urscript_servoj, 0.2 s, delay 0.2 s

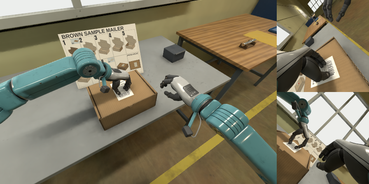R joints 17 37 -27 138 10 -45 29, 477 -106 997, 60 34 -72, 63 35 69, 14, tips 15 32 124, 21 62 125, 4 62 125. L joints 75 35 -71 103 60 -64 18, 528 74 936, 3 1 -100, -69 73 -1, 24, tips 15 -27 124, 21 -66 125, 4 -67 125. Torso joints 289. Base. Head 0 48. Camera 153 0 1342, 67 0 -74, 0 -100 0
servoj([0.2918, 0.6397, -0.4725, 2.4080, 0.1733, -0.7860, 0.5015]) # right
rq_move(217) # right
set_thumb([0.015, 0.032, 0.124]) # right
set_index([0.021, 0.062, 0.125]) # right
set_middle([0.004, 0.062, 0.125]) # right
servoj([1.3079, 0.6152, -1.2340, 1.8057, 1.0459, -1.1149, 0.3221]) # left
rq_move(191) # left
set_thumb([0.015, -0.027, 0.124]) # left
set_index([0.021, -0.066, 0.125]) # left
set_middle([0.004, -0.067, 0.125]) # left
set_torso([0.289])
set_base([0.000, 0.000, 0.0000])
set_head([0.0009, 0.8399])

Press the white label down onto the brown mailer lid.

servoj([0.2927, 0.6399, -0.4724, 2.4081, 0.1740, -0.7865, 0.5016]) # right
rq_move(218) # right
set_thumb([0.014, 0.032, 0.124]) # right
set_middle([0.004, 0.061, 0.125]) # right
servoj([1.3058, 0.6094, -1.2346, 1.8933, 1.0061, -1.1629, 0.4088]) # left
rq_move(192) # left
set_thumb([0.015, -0.028, 0.124]) # left
set_middle([0.004, -0.066, 0.125]) # left
